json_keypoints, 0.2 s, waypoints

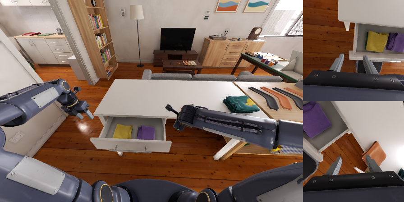R 437 -139 937, 54 -6 -84, 73 -48 49, 69. L 417 409 962, 10 -9 -99, 0 -100 9, 56. Base. Camera 56 5 1427, 75 4 -66, 5 -100 0
{"right": {"points": [372.8, -132.2, 1038.5, 404.7, -117.8, 915.4, 469.5, -160.6, 959.5]}, "left": {"points": [404.4, 419.2, 1080.5, 416.7, 371.1, 964.9, 416.5, 446.5, 958.3]}, "base": [0.0, 0.0, 0.000]}

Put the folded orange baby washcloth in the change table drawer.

{"right": {"points": [366.7, -165.5, 1032.8, 403.5, -151.9, 910.9, 470.3, -184.8, 960.1]}, "left": {"points": [404.6, 418.6, 1080.2, 416.8, 371.0, 964.3, 416.7, 446.4, 958.1]}, "base": [-0.3, 0.2, 0.000]}
